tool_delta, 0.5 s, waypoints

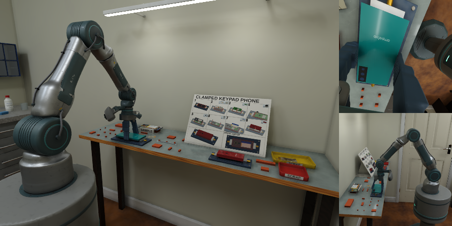R -241 375 1038, -3 100 -8, -44 -9 -89, 76. Base. Camera 405, 0 22 98, 100 -1 0

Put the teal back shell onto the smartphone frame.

R500502501500500499514 B500501500
